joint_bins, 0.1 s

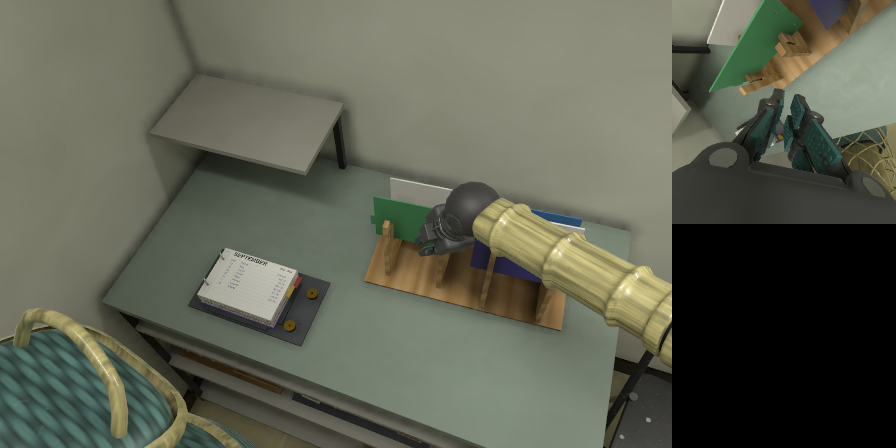R joints 129 51 53 121 -74 -50 114, 675 -144 312, 23 33 -91, -75 -53 -39, 12. Torso joints 710. Base. Camera 91 -293 1213, 51 31 -80, 39 -91 -11

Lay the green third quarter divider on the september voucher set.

130 113 126 121 127 120 144 27 128 128 128 128
